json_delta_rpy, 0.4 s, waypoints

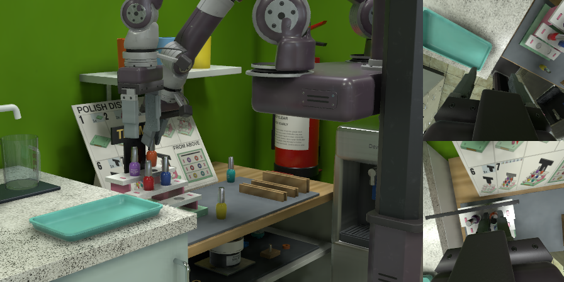R 495 123 195, 41 1 -91, 3 -100 0, 19. L 279 349 277, 0 0 -100, 30 -96 0, 73. Base. Camera -646 1193 493, 65 -74 -19, -75 -66 0

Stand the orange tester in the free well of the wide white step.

{"right": {"position": {"x": -0.7, "y": -0.5, "z": -4.7}, "rotation": {"roll": 0.1, "pitch": -0.1, "yaw": 0.0}, "grip": 0.09}, "left": {"position": {"x": -0.2, "y": -0.1, "z": 0.0}}, "base": {"forward": -0.1, "left": 0.0, "turn_left": 0.0}}
